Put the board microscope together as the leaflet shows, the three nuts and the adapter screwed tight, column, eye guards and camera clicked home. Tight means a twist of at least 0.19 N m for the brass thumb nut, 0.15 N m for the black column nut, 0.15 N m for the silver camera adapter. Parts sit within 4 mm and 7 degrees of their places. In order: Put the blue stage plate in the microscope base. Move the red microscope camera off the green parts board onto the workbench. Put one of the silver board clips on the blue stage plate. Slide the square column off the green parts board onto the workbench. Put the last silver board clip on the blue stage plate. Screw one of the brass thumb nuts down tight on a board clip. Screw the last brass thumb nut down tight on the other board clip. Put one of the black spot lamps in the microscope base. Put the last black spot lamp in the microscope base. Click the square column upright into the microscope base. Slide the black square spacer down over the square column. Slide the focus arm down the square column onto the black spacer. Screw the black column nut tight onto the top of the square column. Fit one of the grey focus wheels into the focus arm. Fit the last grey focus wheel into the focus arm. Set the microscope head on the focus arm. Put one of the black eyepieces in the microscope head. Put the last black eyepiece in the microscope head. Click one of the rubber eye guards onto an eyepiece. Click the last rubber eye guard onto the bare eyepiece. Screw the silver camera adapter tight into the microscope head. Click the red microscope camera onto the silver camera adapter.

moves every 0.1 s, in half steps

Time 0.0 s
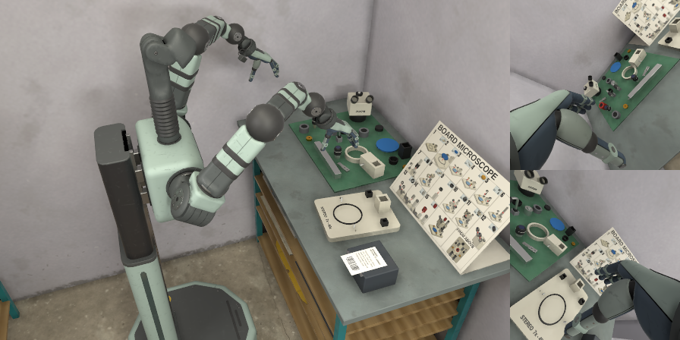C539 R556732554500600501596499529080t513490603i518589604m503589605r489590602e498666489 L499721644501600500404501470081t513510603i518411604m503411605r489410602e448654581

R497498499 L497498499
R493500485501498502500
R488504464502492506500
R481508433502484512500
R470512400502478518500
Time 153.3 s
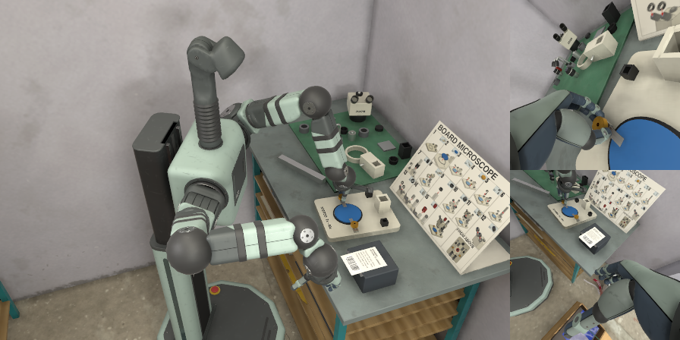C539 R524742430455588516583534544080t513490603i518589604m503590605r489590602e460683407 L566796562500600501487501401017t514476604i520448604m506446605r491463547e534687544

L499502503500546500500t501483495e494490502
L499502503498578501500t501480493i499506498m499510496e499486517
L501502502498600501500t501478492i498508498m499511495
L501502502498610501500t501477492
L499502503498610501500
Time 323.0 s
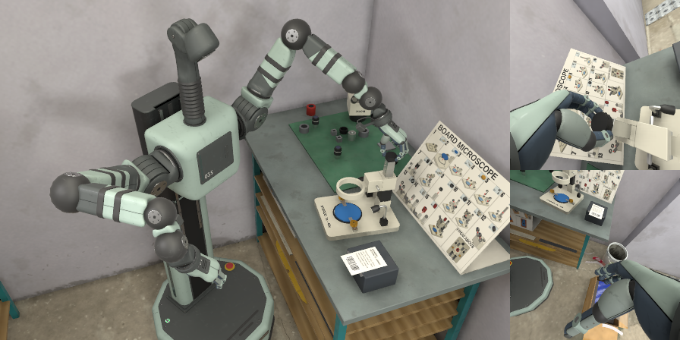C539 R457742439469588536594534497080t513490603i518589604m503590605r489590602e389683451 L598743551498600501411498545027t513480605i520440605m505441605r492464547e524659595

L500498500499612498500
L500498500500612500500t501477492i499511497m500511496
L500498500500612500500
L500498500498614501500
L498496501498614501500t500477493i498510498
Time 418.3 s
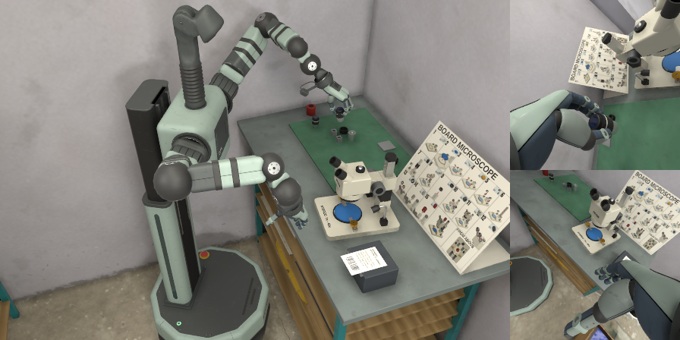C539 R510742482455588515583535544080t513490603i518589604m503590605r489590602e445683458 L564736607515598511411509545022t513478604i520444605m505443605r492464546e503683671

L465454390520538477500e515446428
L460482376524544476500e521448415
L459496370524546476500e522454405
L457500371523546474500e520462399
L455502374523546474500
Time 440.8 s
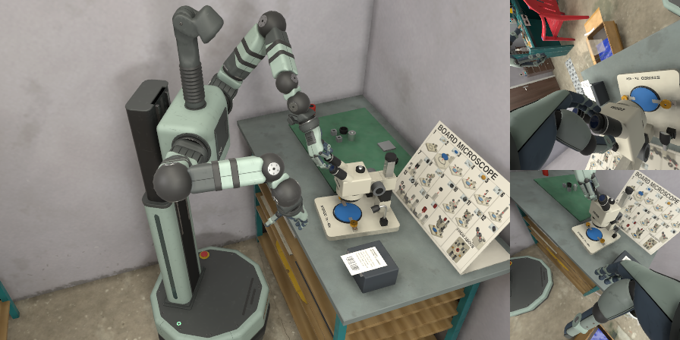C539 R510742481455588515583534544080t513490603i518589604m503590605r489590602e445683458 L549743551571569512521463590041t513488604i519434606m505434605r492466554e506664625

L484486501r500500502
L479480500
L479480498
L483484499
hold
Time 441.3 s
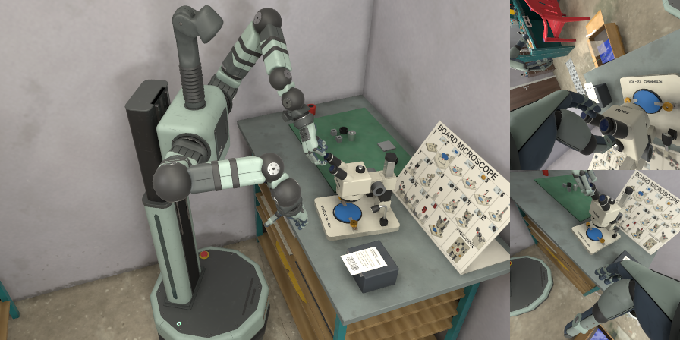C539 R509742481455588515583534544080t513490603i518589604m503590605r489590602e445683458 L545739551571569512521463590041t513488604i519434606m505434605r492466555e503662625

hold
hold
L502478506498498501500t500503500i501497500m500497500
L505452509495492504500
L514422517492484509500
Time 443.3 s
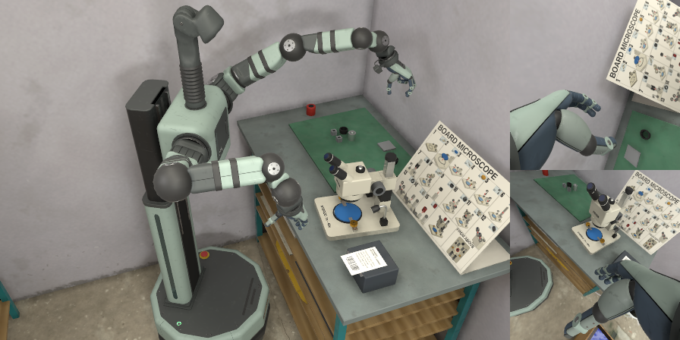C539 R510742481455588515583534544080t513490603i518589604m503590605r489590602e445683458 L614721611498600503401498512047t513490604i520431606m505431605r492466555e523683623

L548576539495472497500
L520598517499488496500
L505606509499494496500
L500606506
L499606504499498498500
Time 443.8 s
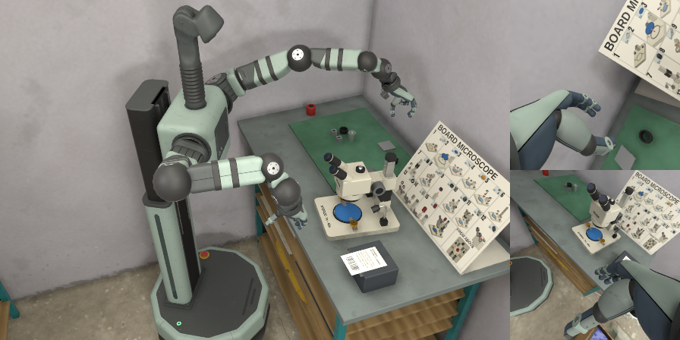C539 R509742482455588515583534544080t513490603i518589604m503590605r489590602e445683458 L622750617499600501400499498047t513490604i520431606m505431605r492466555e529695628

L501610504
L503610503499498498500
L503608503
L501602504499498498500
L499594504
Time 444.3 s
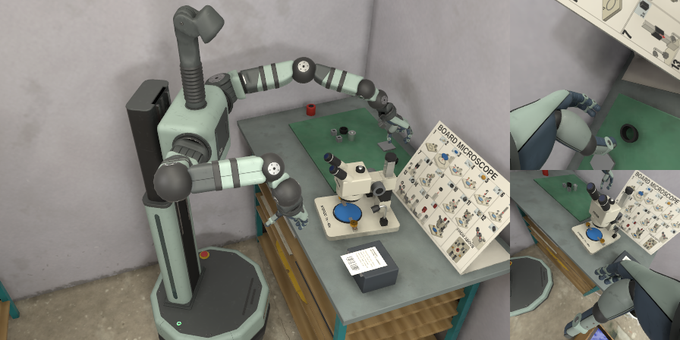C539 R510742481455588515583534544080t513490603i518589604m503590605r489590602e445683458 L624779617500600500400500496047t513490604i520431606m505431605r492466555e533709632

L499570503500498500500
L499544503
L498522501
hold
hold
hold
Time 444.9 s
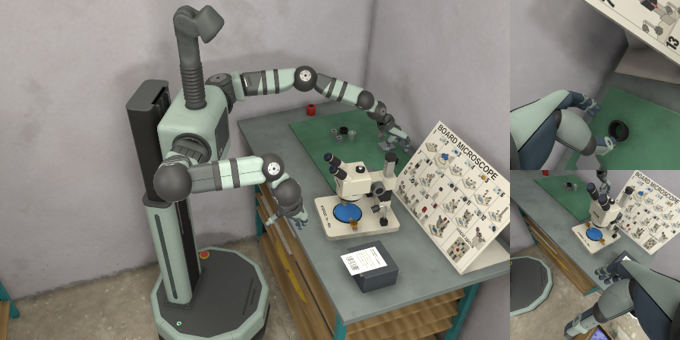C539 R510742481455588515583534544080t513490603i518589604m503590605r489590602e445683458 L624788617500600500400500495047t513490604i520431606m505431605r492466555e534716630

hold
hold
L494498502
hold
L496498501
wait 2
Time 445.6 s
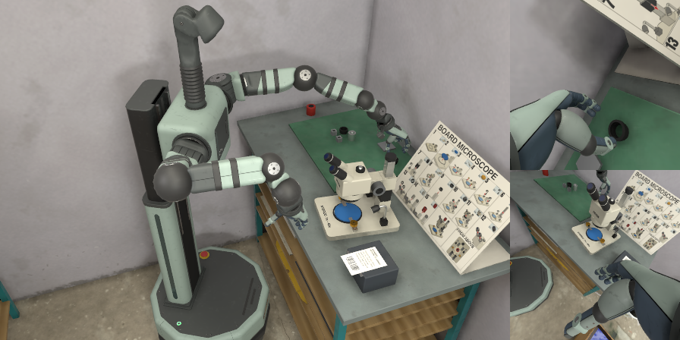C539 R510742481455588515583534544080t513490603i518589604m503590605r489590602e445683458 L624788617500600500400500495047t513490604i520431606m505431605r492466555e534716631

L494512502
L492526502
L492536502
L492540502
L494536502
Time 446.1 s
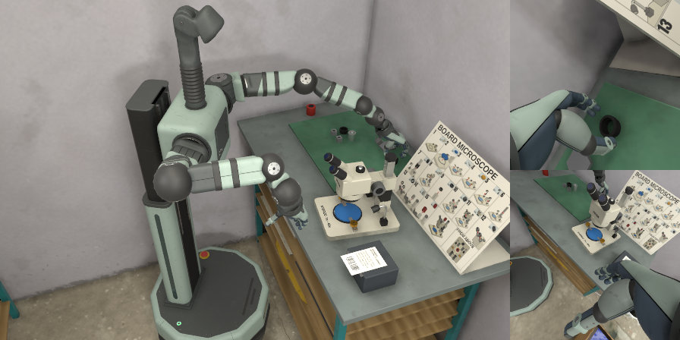C539 R510742481455588515583534544080t513490603i518589604m503590605r489590602e445683458 L623796617500600501400500495047t513490604i520431606m505431605r492466555e534720631

L496524501
L496512501
hold
hold
Lt500498500i500502500m500502500
Lt500494500i500505500m500505500
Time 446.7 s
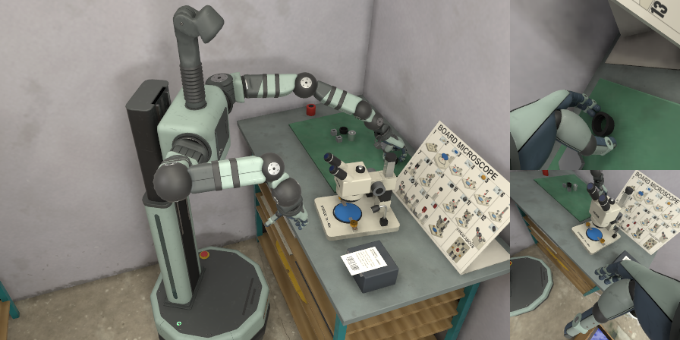C539 R510742481455588515583534544080t513490603i518589604m503590605r489590602e445683458 L623799617500600501400500495046t513490604i520431606m505431605r492466555e534723630

Lm500505500
Li500505500m500505500
Lt500496500i500506500m500505500
Li500506500m500505500
Lt500496500i500506500m500505500
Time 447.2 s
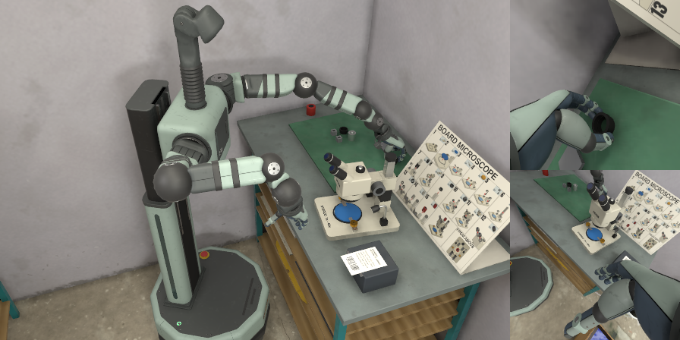C539 R510742481455588515583534544080t513490603i518589604m503590605r489590602e445683458 L623799617500600501400500495032t513484604i520439606m505438605r492466555e534723630

Lt500501500i500506500m500505500
Lt500494499i499504499m500503499
Lt501481495i499508497m500507497r500500498
Lt503469490i498512496m499511495
Lt504468488i498514495m499513494r500500497
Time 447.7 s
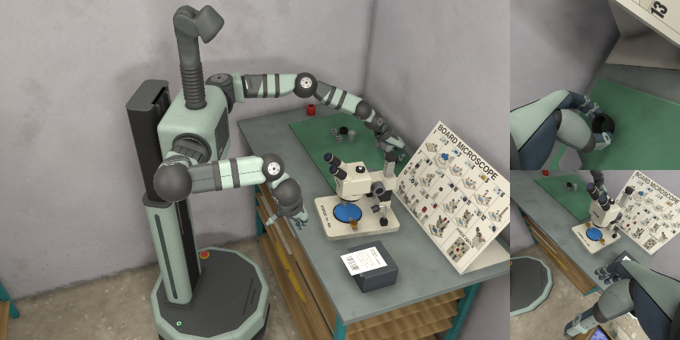C539 R510742481455588515583534544080t513490603i518589604m503590605r489590602e445683458 L623799617500600501400500495027t512482604i520443605m505441605r492466554e534723630

Lt504469489i498516495m499515494
Lm500516494r500500498
Lr500500498
L496488501t503469488r500500498
L496476501
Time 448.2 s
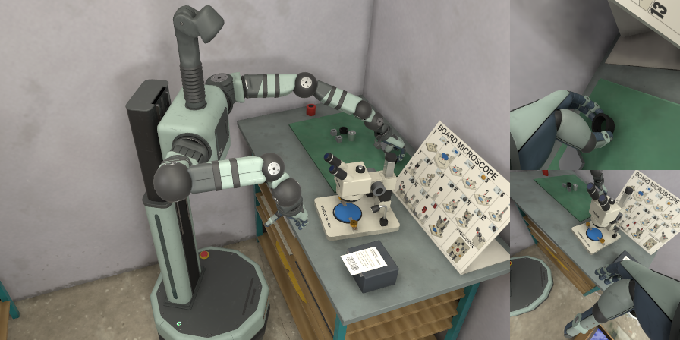C539 R510742481455588515583534544080t513490603i518589604m503590605r489590602e445683458 L623798617500600501400500495026t513481604i520443605m505442605r492466551e534722630

L497472503m500515494r500500498
L497474503
hold
Lr500499498
hold
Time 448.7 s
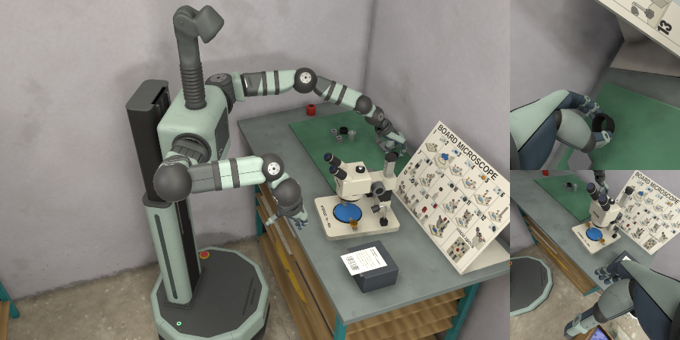C539 R510742481455588515583534544080t513490603i518589604m503590605r489590602e445683458 L623794617500600501400500495026t513481604i521443605m505442605r492465548e534719631

hold
L492476496501504497500
L486450490503506497500r500499499
L478416484503510497500e492442521
L472392478505514496500e485428524
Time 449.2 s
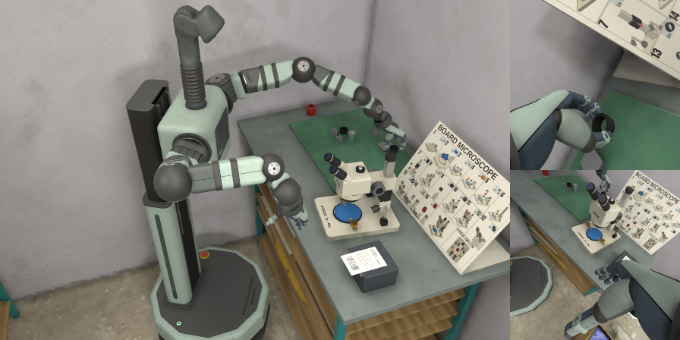C539 R510742481455588515583535544080t513490603i518589604m503590605r489590602e445683458 L620781614502600503400502501026t513481604i521443605m505442605r492464547e533710635

L470376472507516496500e478420516
L467370471509516495500e475422506
L467368471510518497500
L467370471508518498500
L467370471507516496500
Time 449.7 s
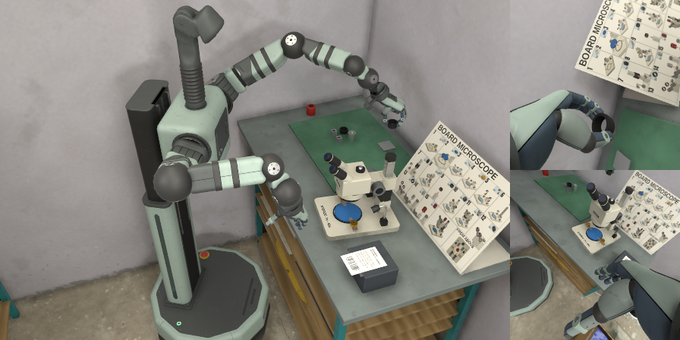C539 R510742481455588515583534544080t513490603i518589604m503590605r489590602e445683458 L612746606508599510402506517026t513481604i521443605m505442605r492464546e525688638

L464374467509518495500
L449388453513528494500
L433406435516536491500
L417438419521544487500
L406470410525552486500e467464502
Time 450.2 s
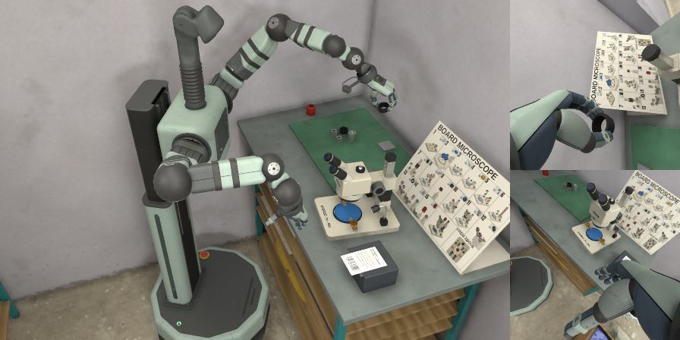C539 R509742481455588515583534544080t513490603i518589604m503590605r489590602e445683458 L595722589522595520414510549026t513481604i521443605m505442605r492464546e513671636

L402490405525554486500
L402498405525554486500
L400502404525556486500
L398502405525556486500
L399506408525554486500
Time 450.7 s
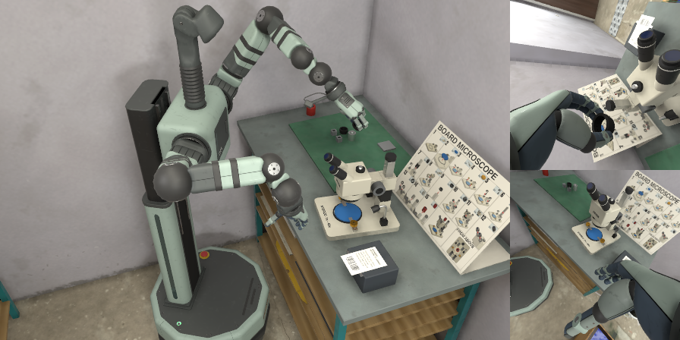C539 R510742481455588515583534544080t513490603i518589604m503590605r489590602e445683458 L569721563547585525451502587026t513481604i521443605m505442605r492464546e504663632

L402510410525554486500e485486459
L407524412523554486500
L412538417521550487500
L420546427519544488500
L432548438518538490500
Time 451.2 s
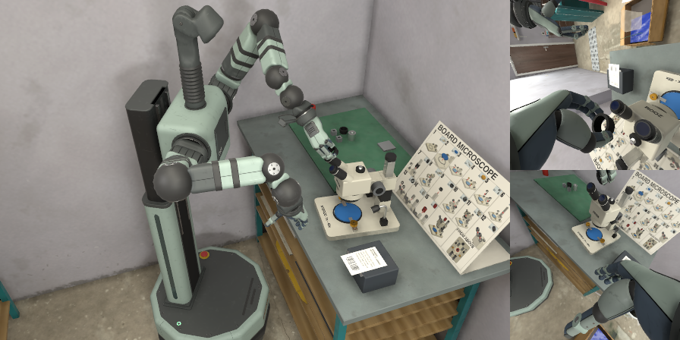C539 R510742481455588515583534544080t513490603i518589604m503590605r489590602e445683458 L546730539567573515494485599026t513481604i521443605m505442605r492464546e500660619

L457540459511526494500
L483530480505514496500
L499516496502506499500
L501504502500502500500
hold
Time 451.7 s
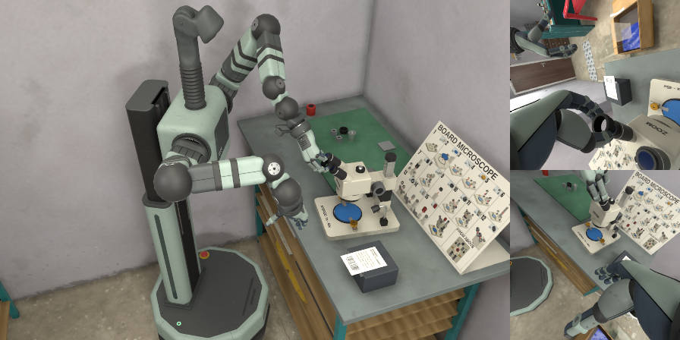C539 R510742481455588515583535544080t513490603i518589604m503590605r489590602e445683458 L543735535570570511504481598026t513481604i521443605m505442605r492464546e501661613

L497498503
L499500503
L508508504
L516514505
L512508505
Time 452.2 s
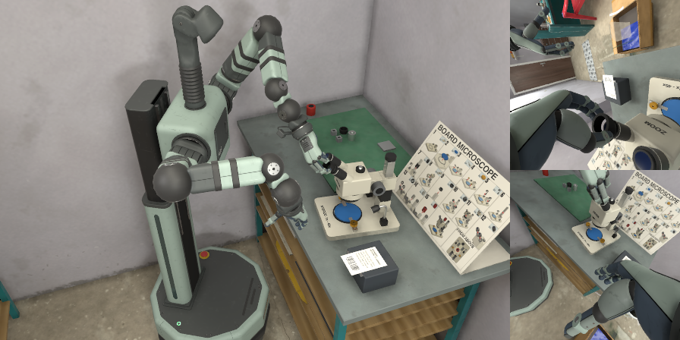C539 R510742481455588515583534544080t513490603i518589604m503590605r489590602e445683458 L545738535570570511503481598026t513481604i521443605m505442605r492464546e502662612

L503502503499500498500
L499498503
hold
hold
hold
hold
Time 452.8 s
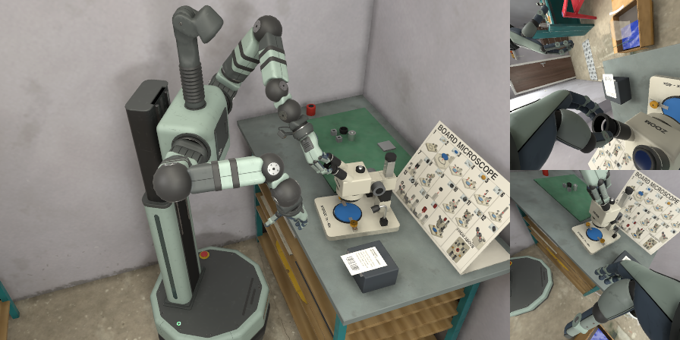C539 R510742481455588515583534544080t513490603i518589604m503590605r489590602e445683458 L546737535571570511503481598026t513481604i521443605m505442605r492464546e503663612

L501500502
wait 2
L497498503
hold
L499500504
L501502504
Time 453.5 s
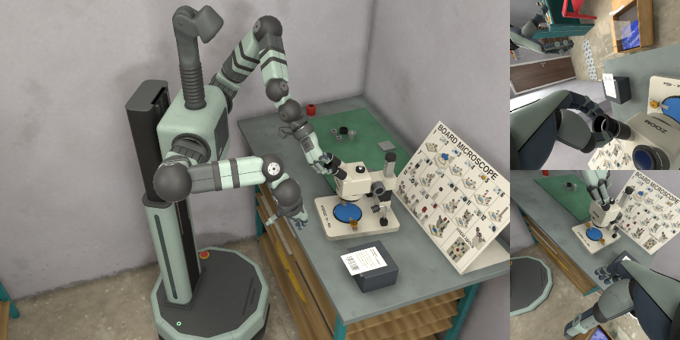C539 R510742481455588515583534544080t513490603i518589604m503590605r489590602e445683458 L546738535571570511503481598026t513481604i521443605m505442605r492464546e503663612

L501504504
L503504503
hold
L499500503
hold
hold
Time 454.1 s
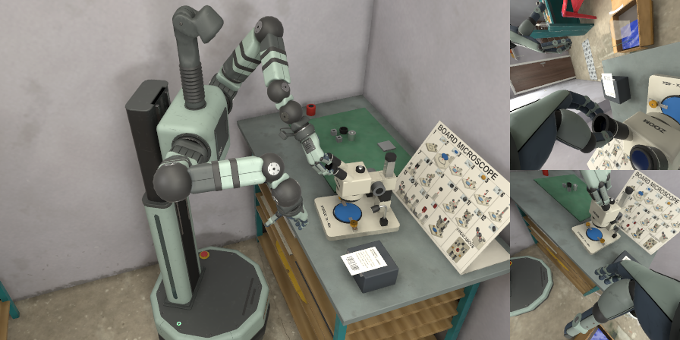C539 R510742481455588515583534544080t513490603i518589604m503590605r489590602e445683458 L547739535571570511503481598026t513481604i521443605m505442605r492464546e503663612

hold
L503504503
L508508504
L510508505
L510510505
L510510505
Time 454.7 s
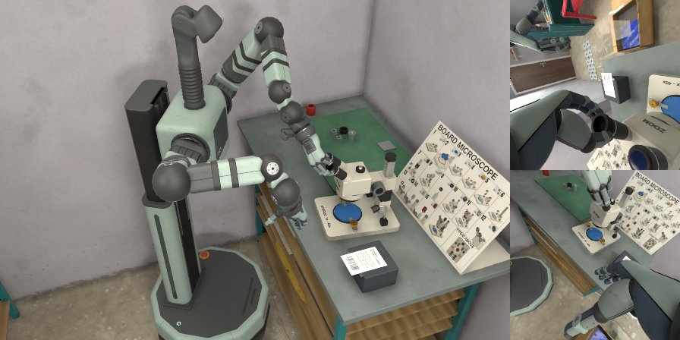C539 R509742481455588515583534544080t513490603i518589604m503590605r489590602e445683458 L547739535571570511504481598026t513481604i520444605m505442605r492464546e504664612

L510510505
hold
hold
Lt503470489i498514496m499514495
L504504505500500500500t501485496i499507498m500507498
L499500504t500501500i499500500m501500500
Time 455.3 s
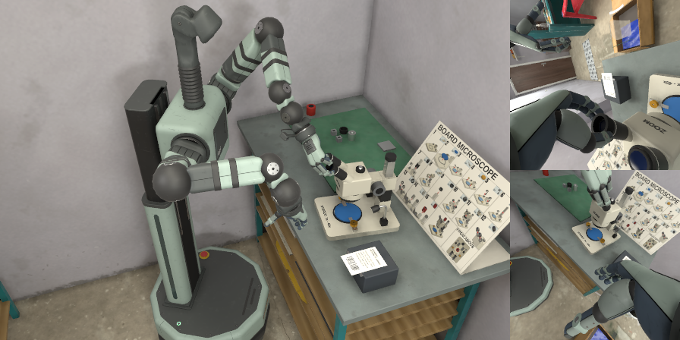C539 R509742481455588515583534544080t513490603i518589604m503590605r489590602e446683458 L547739535571570510504482598027t513482604i521443605m505442605r492464546e505664612

L499500503i500499500m501500500
L499500504498498501500m500499500
Lt500499500i500499500
Lt500500499i500498500m500498500
Lt500505500i500494500m500495500r500500501
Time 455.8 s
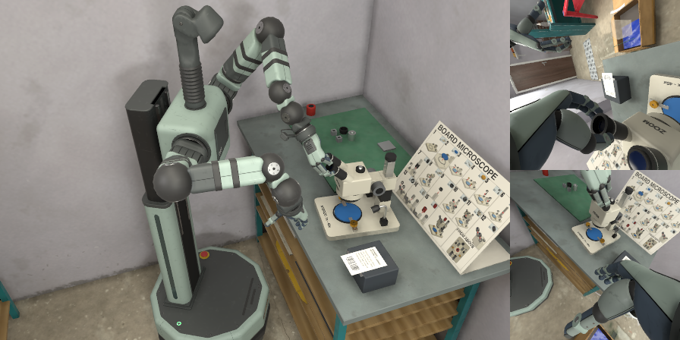C539 R510742481455588515583534544080t513490603i518589604m503590605r489590602e445683458 L548740535571570510503482598032t513484604i520441605m506439605r492464546e504664612

L499498503t500508500i500491500m499490500r500501504
L490490501i500491500r500502506
L481482500t500503500m500495500r500502506e494496502
L477478499m500499500r500501505
L479482500
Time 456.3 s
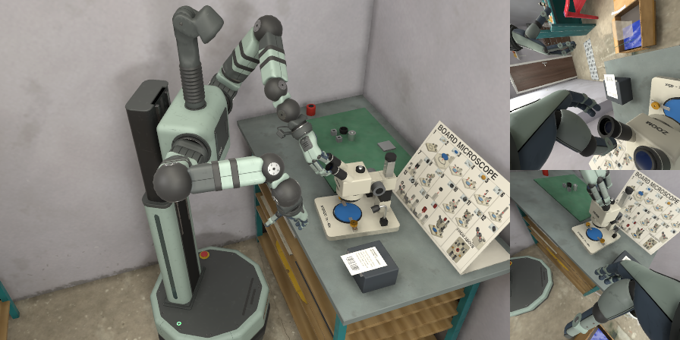C539 R510742481455588515583534544080t513490603i518589604m503590605r489590602e445683458 L544736534571570510503482598048t513491604i520431605m505430605r492466554e503663613

L487490500
L496496501r500500501
hold
hold
L504484518499496503500
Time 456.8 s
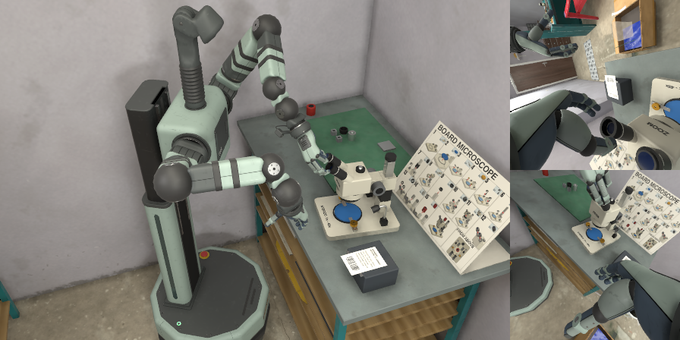C539 R510742481455588515583534544080t513490603i518589604m503590605r489590602e445683458 L544736534571570510503482598048t513491604i520431605m505430605r492466555e502662613

L508468539496492506500
L520466576489482512500
L530472608482472516500
L536484627480468521500
L538494633480466523500e506528622
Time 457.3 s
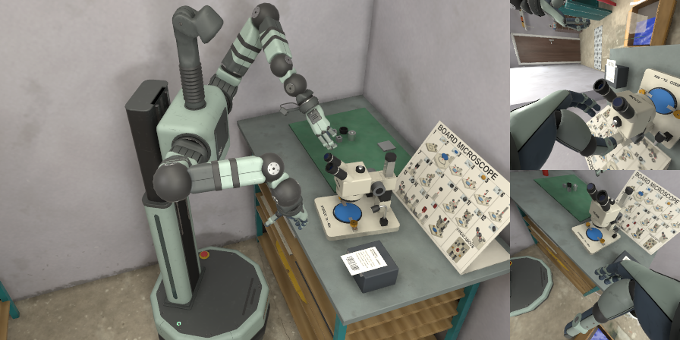C539 R510742481455588515583534544080t513490603i518589604m503590605r489590602e445683458 L550729556559580514486494599048t513491604i520431605m505430605r492466555e501662636

L538496633480464523500e500538620
L538496633480464521500
L539498635481466519500
L537498635483468518500
L537498635485466518500
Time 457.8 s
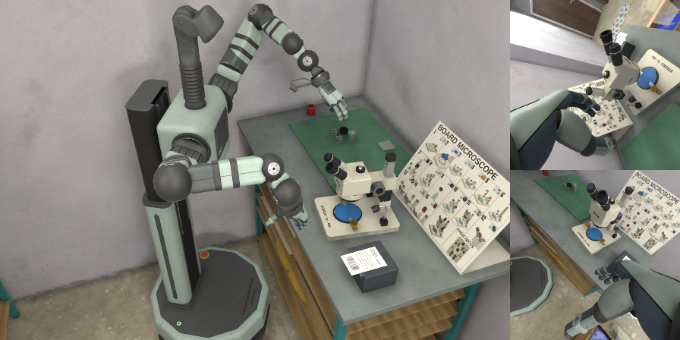C539 R510742481455588515583534544080t513490603i518589604m503590605r489590602e445683458 L561729596535593512452506588048t513491604i520431605m505430605r492466555e497674667

L538496633485466518500e480564574
L538496633484468516500e490576566
L539498635486468515500e492570553
L538498633488470516500
L538498633488472516500
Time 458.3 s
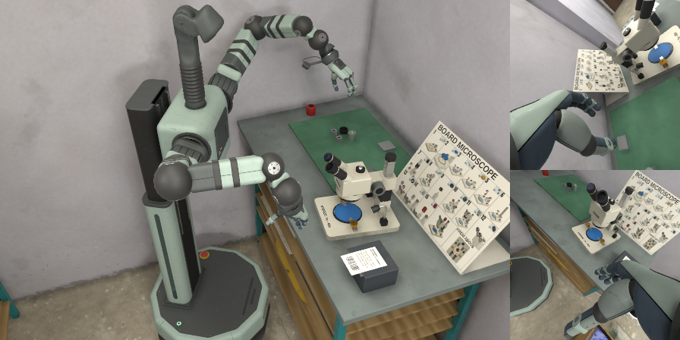C539 R510742482455588515583535544080t513490603i518589604m503590605r489590602e445683458 L571729632517598506428508569048t513491604i520431605m505430605r492466555e492691684

L538496631490472516500
L535500629492472515500
L535520621494474513500
L529544604495478510500
L518576570498486507500
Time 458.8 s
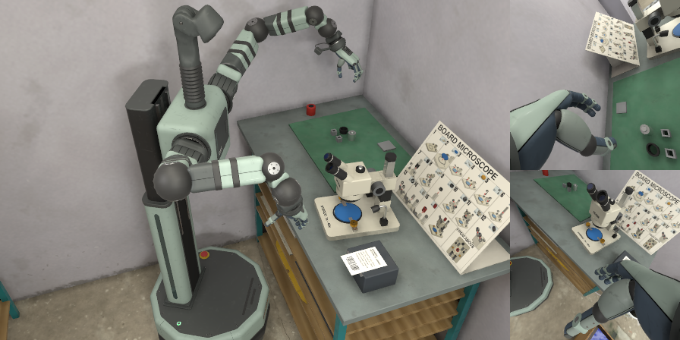C539 R510742482455588515583534544080t513490603i518589604m503590605r489590602e445683458 L580736664503600501413503550048t513491604i520431605m505430605r492466555e493694685

L509600535499492504500
L503610516
L501612510500498500500
L499612509500498500500
L499612511
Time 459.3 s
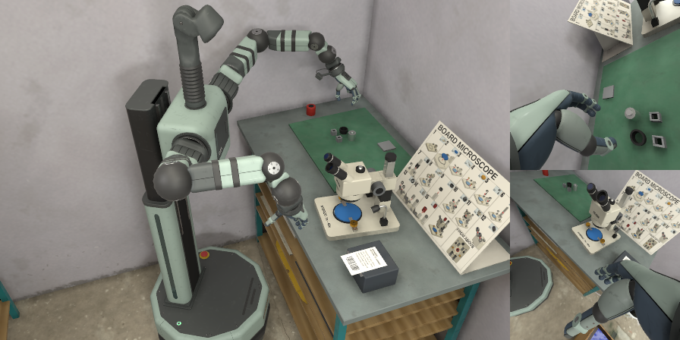C539 R510742482455588515583535544080t513490603i518589604m503590605r489590602e445683458 L581767669501600500412501547048t513491604i520431605m505430605r492466555e493706689

L501606508500498500500
L501598508
L500574506500498500500
L499548504
L498522501
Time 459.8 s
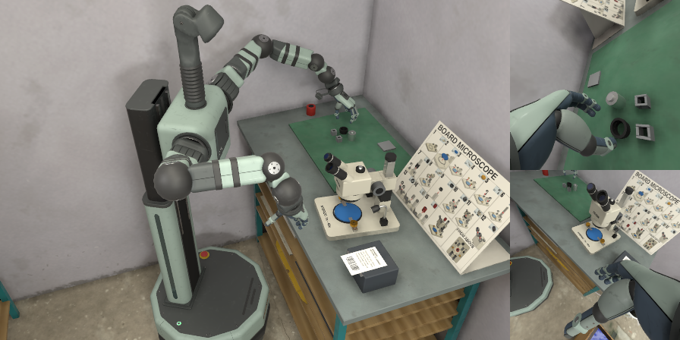C539 R510742482455588515583535544080t513490603i518589604m503590605r489590602e445683458 L582787671500600501411500546048t513491604i520431605m505430605r492466555e497712688

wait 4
L498498501
L497498499
hold
hold
hold
L497510499
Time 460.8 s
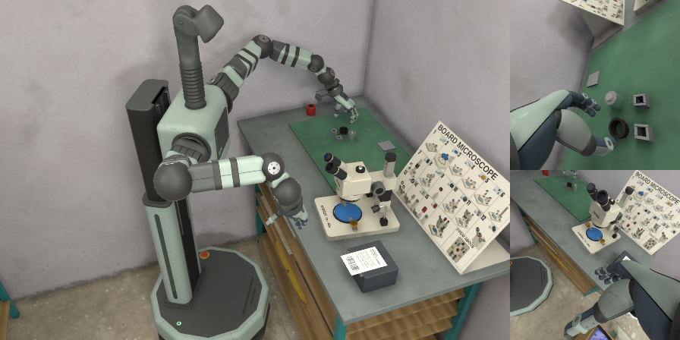C539 R510742482455588515583535544080t513490603i518589604m503590605r489590602e445683458 L582788670501600501411500546048t513491604i520431605m505430605r492466555e497713688

L497526499
L497538499498500501500
L497542499
L496536499
L496526499500500500500
